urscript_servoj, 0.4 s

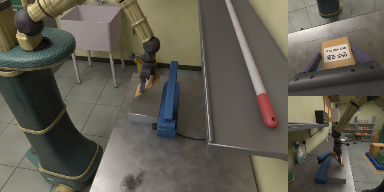R joints -16 59 -13 92 18 42 -11, 556 71 141, -17 -1 -99, -9 100 1, 99. Torso joints 907. Camera 779 -738 783, -20 73 -65, 97 26 -1
servoj([-0.2770, 1.0265, -0.2196, 1.5997, 0.3101, 0.7245, -0.1999])
rq_move(26)
set_torso([0.907])

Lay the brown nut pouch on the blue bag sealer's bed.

servoj([-0.2592, 1.0992, -0.1924, 1.5727, 0.3302, 0.6126, -0.2128])
rq_move(33)
